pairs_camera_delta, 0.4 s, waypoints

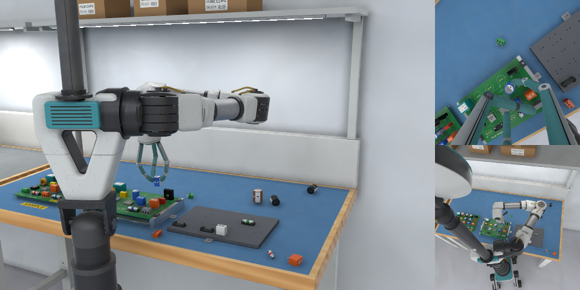R -214 113 1515, 9 90 43, -4 44 -90, 47, tips 0 53 154, 17 7 201, -17 7 201. Base. Camera 599, -2 -97 -25

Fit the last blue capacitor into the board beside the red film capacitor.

position x=-31 y=+42 z=+8 rotation rx=+1.5 ry=+7.8 rz=+5.2 grip=-14 thumb thumb_x=+0 thumb_y=+0 thumb_z=+0 index index_x=-9 index_y=-2 index_z=-2 middle middle_x=+9 middle_y=-1 middle_z=-2 | base forward=+0 left=+1 turn_left=+0.0
